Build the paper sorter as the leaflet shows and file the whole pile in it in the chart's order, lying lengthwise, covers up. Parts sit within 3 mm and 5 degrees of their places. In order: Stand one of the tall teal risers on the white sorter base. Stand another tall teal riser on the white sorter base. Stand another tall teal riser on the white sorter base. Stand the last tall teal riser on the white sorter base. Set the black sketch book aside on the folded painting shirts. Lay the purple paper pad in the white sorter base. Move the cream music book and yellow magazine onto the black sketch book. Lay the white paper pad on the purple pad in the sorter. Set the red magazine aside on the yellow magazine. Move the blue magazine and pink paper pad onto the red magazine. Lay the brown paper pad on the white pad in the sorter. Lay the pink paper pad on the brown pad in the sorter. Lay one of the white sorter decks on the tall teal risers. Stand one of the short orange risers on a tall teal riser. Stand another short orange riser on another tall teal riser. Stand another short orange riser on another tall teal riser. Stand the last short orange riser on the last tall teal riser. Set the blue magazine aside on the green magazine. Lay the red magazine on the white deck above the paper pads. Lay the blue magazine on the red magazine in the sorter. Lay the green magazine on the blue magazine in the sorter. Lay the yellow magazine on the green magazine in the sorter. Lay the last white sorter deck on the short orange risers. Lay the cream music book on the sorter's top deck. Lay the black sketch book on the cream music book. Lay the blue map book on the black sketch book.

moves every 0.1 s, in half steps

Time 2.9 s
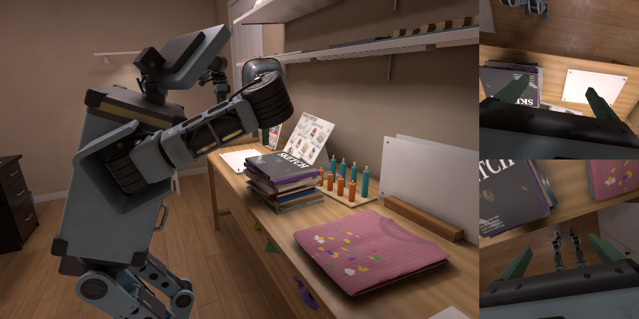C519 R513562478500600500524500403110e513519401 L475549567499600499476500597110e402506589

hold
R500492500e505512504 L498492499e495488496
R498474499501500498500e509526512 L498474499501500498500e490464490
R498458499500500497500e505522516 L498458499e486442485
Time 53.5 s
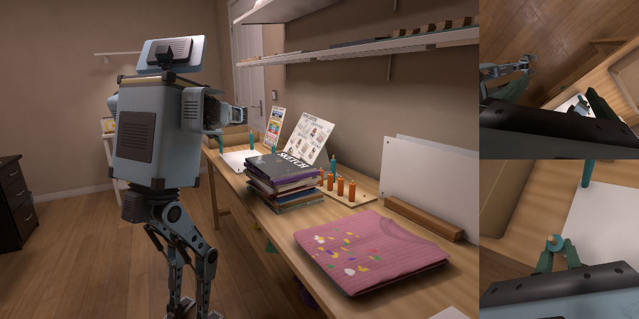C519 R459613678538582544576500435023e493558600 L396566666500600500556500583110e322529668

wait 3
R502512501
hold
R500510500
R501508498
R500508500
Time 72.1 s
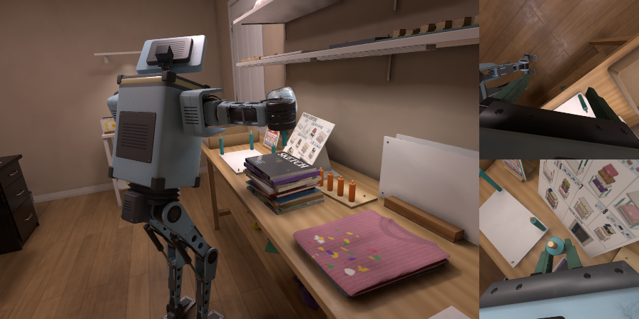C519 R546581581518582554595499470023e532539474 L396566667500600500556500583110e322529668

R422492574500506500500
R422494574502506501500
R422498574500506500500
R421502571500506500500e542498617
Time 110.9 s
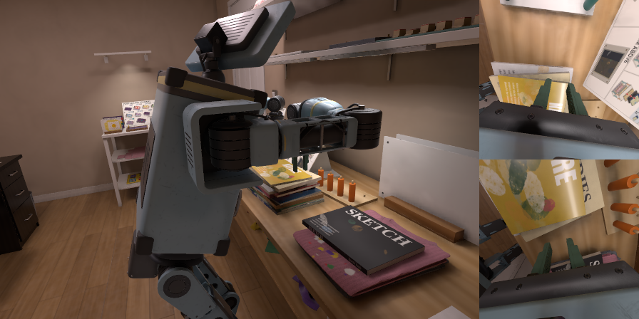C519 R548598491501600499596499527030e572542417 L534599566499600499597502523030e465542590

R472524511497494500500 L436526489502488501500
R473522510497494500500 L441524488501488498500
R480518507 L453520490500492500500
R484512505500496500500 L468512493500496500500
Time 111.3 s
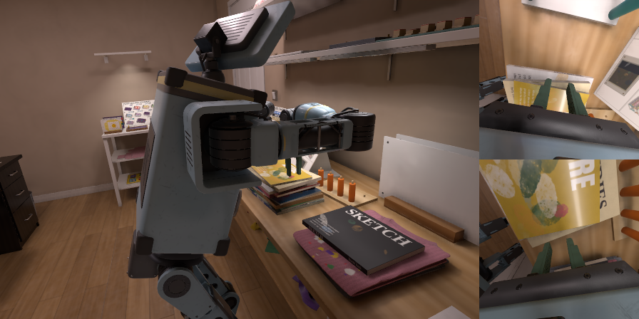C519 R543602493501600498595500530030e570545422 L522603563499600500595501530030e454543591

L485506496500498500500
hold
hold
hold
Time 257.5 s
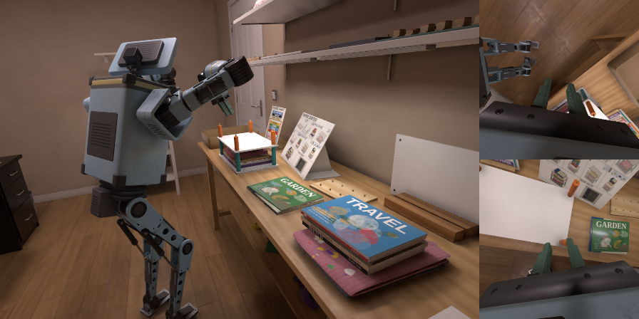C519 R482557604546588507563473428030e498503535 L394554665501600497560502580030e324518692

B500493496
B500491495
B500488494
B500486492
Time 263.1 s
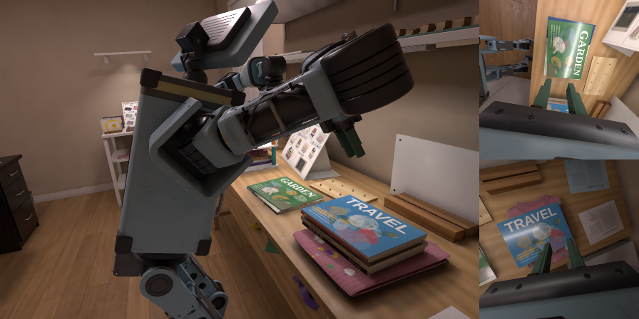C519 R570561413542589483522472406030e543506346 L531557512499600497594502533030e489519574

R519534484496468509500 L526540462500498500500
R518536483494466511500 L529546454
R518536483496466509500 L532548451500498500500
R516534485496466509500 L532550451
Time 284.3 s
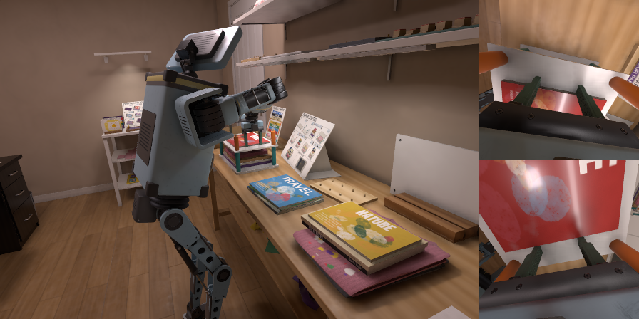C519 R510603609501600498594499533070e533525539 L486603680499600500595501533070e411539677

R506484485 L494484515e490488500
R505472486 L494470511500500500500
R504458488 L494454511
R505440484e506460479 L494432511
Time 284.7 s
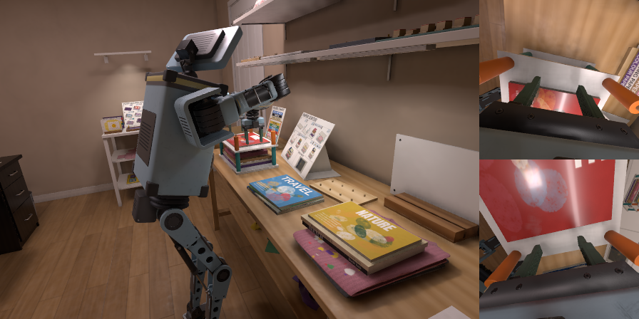C519 R511597606501600499594499533070e535521536 L485597683499600500595501532070e409537677

R504424478500500500460e506450472 L494414508500498500460
R506412469e508446463 L492402501
R504406461499498502500 L493396490
R505408454 L493400472
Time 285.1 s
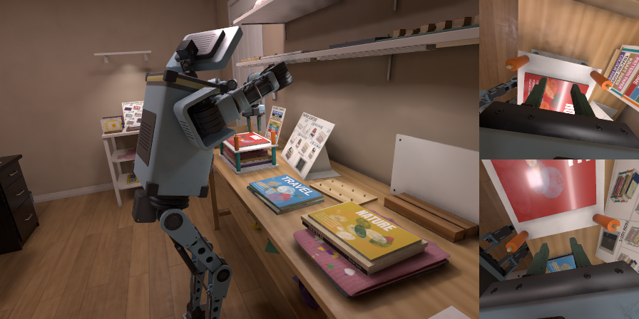C519 R512578599501600499594499533035e537510528 L483576683500600500594500533041e408531677

R504412448 L495406456500498500500e506460495
R504420438500498500500 L497418438e509462494
R501426428 L497432420
R501438418e512466424 L500450407499498502500
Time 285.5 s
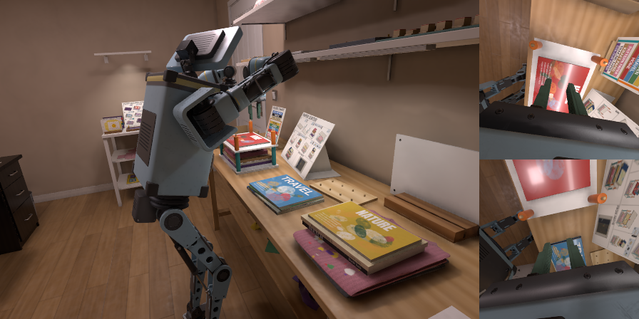C519 R513560586501600499594499535030e539501514 L483558670500600500594500534030e410523676

R505448414e511468416 L506460402
R510462407499498502500e514482408 L513476397
R515476401e515494404 L517488395500498500500
R523496400e518512403 L523508397
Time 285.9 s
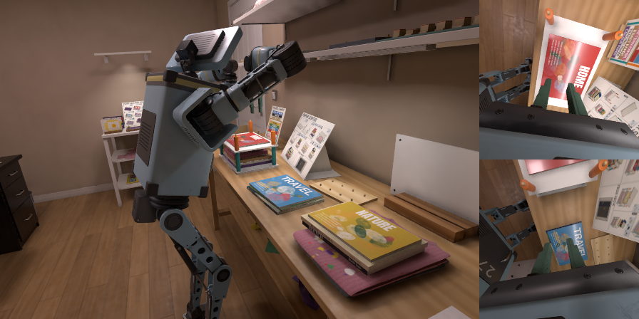C519 R515551566501600499594499535030e542497494 L485552647499600500594501535030e418518674

R528510403500498500500e515520401 L529518399
R534532408e514534405 L532538404
R538544416e511542408 L536546409498498499500
R541554423499498502500e505544414 L538556416
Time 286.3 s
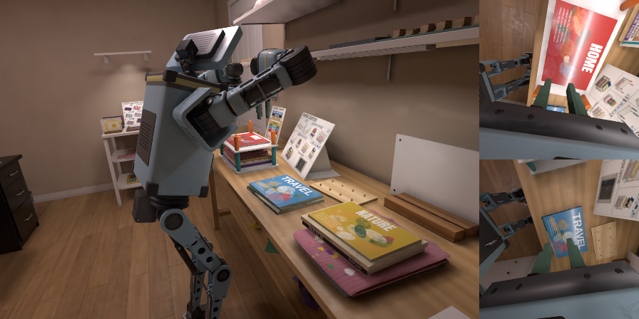C519 R522557546501600500593499536030e545503472 L492558626499600500593501536030e432516670

R541562428e502550421 L539562422
R541564433498498499500 L538564423497500500500
R539566432 L538564423
R537570430500498500500 L535566424497498498500
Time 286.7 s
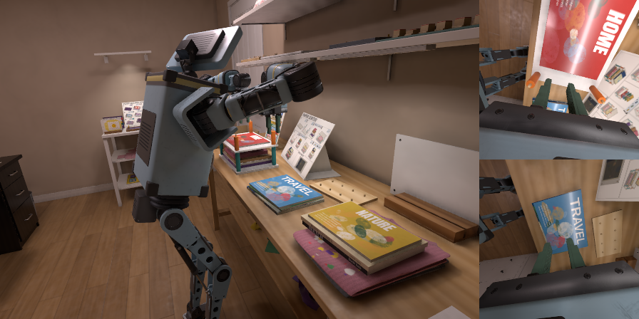C519 R531571530501600499593500538030e545515454 L500572609498600499593502537030e449520664

R536570432 L533566422
R532570434 L532570424e569528455
R531572436500498500500e468546433 L531572426e564524451
R531574436e463542437 L528572426498498499500e561532449
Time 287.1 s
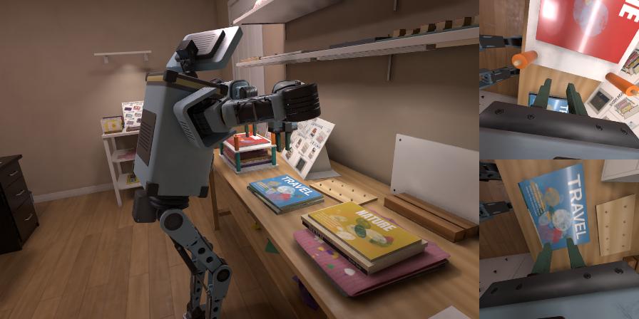C519 R538587515500600499592500539030e539527438 L508588592499600499593502538030e464526654

R529574434e461540443 L527572428
R527578435 L524576428
R527576438 L524574428
R525576436500498500500 L524574428
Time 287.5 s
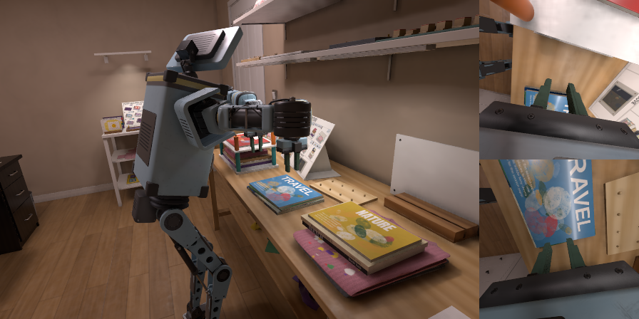C519 R545603501500600500592500539030e530536426 L513604576499600499592502539030e476535641

R525576436 L526574429498498499500
R523568442 L524568435
R520558450 L519560444e525534444
R516544462 L514544458
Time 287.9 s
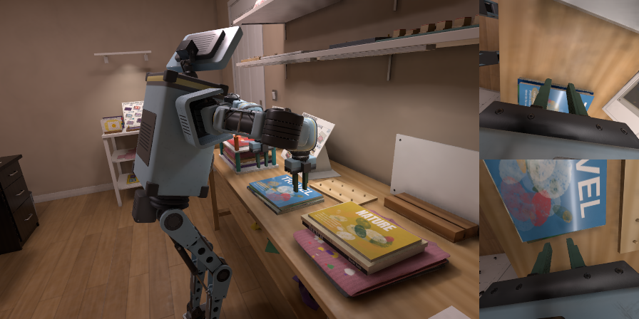C519 R550619488500600499592501540030e523540420 L518619562499600498592502540030e484545627

R511530476 L510528470
R504514488 L504516485
R502504497501500498500
R500500500
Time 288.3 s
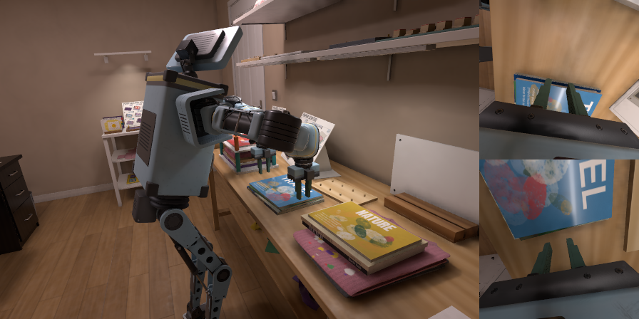C519 R551623485500600500592500540030e522541419 L520623558499600499592501540030e485548623

hold
hold
hold
R506516505497500500540 L508516506502498501540
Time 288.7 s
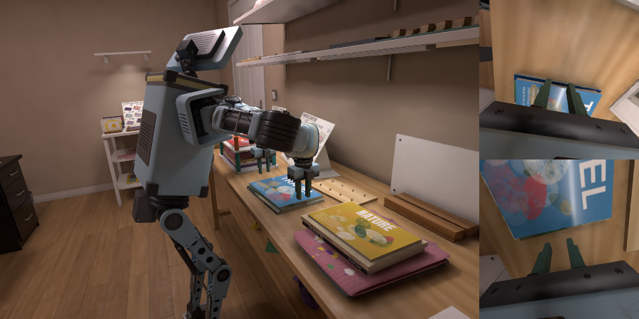C519 R551623485501600500592500540030e521541419 L520624558499600498592501540030e485548623

R510530510496500499500 L514532508
R508536509 L512538504502498501500
R505530506 L507532500
R499518504 L504520495
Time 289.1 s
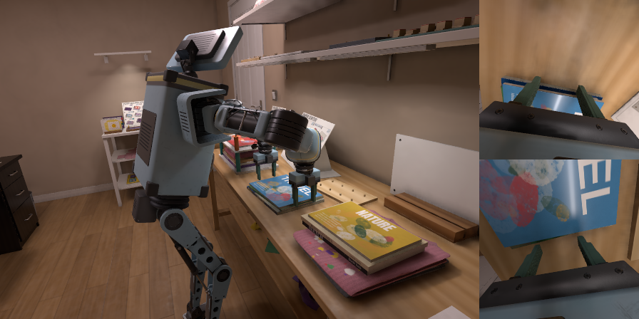C519 R553630487501600498592500540070e526542423 L522631559498600500591502541070e485552621

R496506505 L503506492
R494500511 L504498488
R492500517 L506500485
R494500515 L506500485
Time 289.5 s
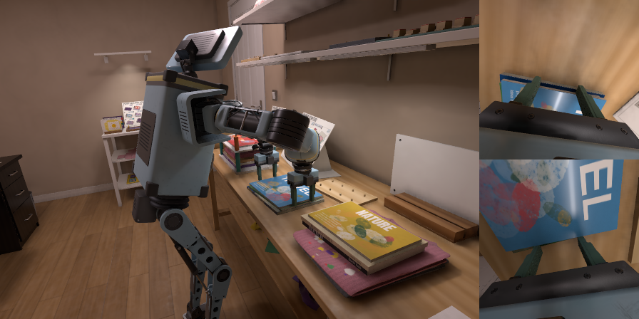C519 R552630489501600497592500540070e528542424 L523631557498600501591502541070e486553619

R494500515500500500500 L505500484
R494500518 L506500482
hold
hold
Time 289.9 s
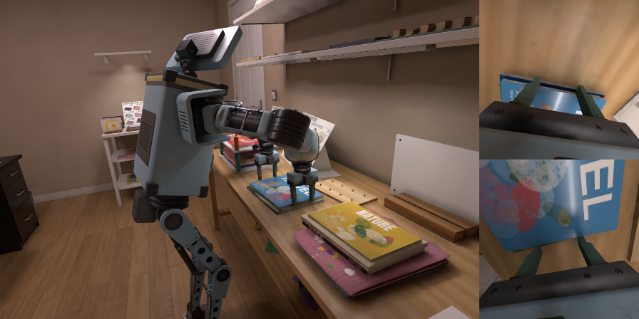C519 R552630489502600495592500540070e529542425 L523631557497600502591502541070e486553618

R492484517 L506484482
R491464518506498502500 L506464482
R492440521 L504438485e502462507
R488424526508498503500 L501422488e500452513
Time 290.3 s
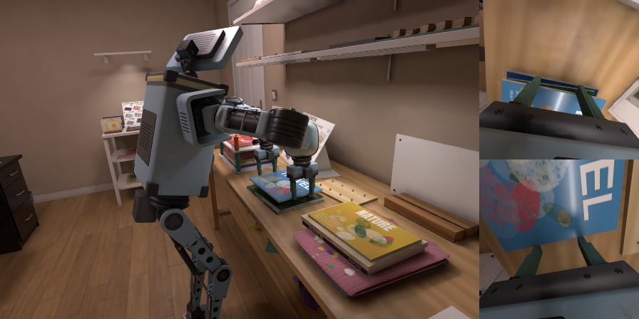C519 R552621489502600495592500540070e527541423 L523623558497600503591501541070e486549619

R486410535 L501408498492502497500e498448523
R484404545e506478505 L498404509e492448531
R481404556 L496402522
R478406569506500502500 L495406534492502497500
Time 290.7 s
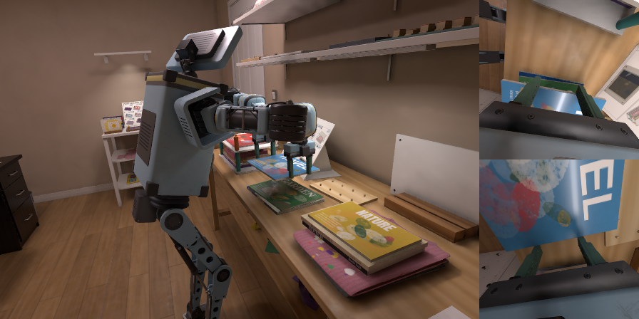C519 R550602496502600495592500539070e528537424 L522603565498600503592501540070e484537626

R474418578 L491416546
R474424588 L490422553494502498500
R472430594e548450566 L488430559
R469436597508498503500 L487434563493502500500
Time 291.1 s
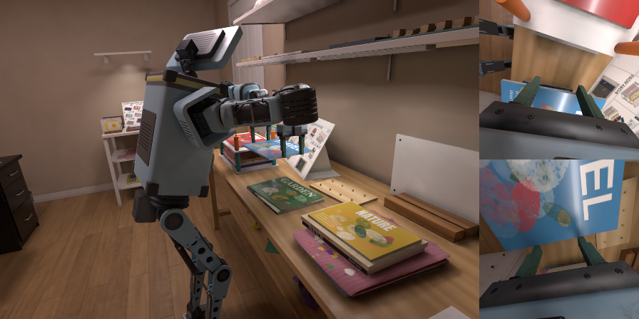C519 R546587512502600494593501538070e538528436 L518588581498600503592501539070e477529639

R467440600 L485438566491502498500e450468560
R466446602509498502500 L483446570491502498500
R465454606 L482452574
R463462610507498500500 L479460577494502498500
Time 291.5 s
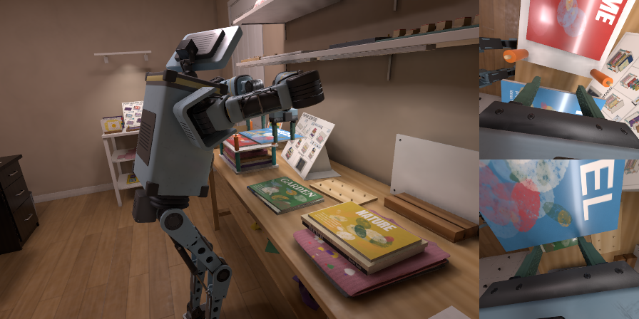C519 R540577531501600494593501536070e546519454 L513578600498600502593501538070e464523653

R461470611507500500500e521458606 L478470579
R460478613 L475478579
R459484614 L474484581493502500500
R457488613 L474488581e432502541
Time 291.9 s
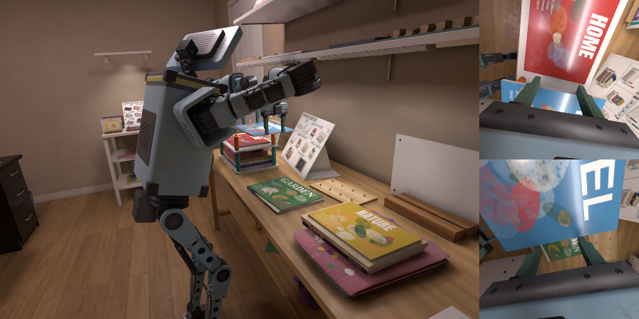C519 R532573552501600494594501535070e550512477 L507574622498600502593501536070e449524664

R457492613509498502500 L474492581
R456494615e489488607 L474494581
R456496615510500500500e483490602 L473498582494502498500
R456498615e477498603 L473500582
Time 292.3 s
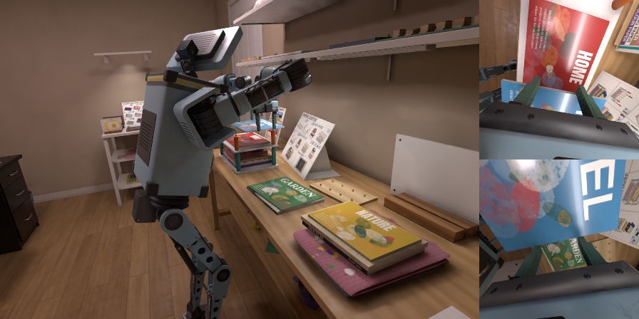C519 R524573573501600494594501534070e548510500 L500574643498600502594501535070e434526672

R456500615e470500603 L473502582
R456502615509498502500e465504599 L474504581494500501500
R457502613e459508597 L474504581494502501500
R456504612 L474506578
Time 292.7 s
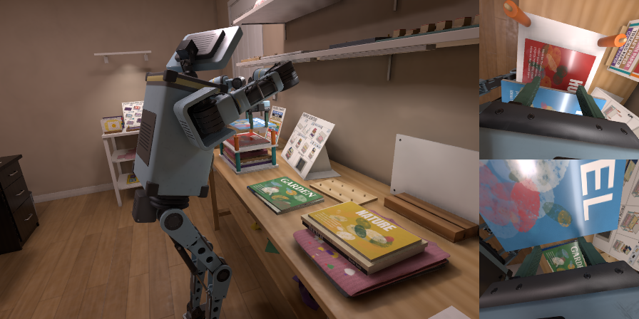C519 R518575591501600493594502533070e541511522 L494576662498600502594501534070e421528676

R459500604510498500500 L476502572
R463502592 L480504560
R470498573510498500500 L487500540
R477498553 L494500521
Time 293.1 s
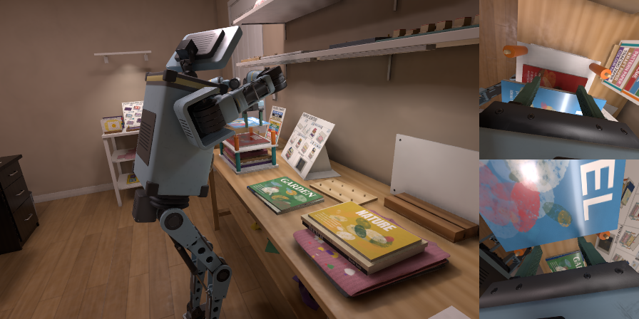C519 R511576609501600494595501532070e532514537 L487577679498600502594501534071e413530677

R485496534 L502498501
R489496522
hold
L506496482493500500500
hold
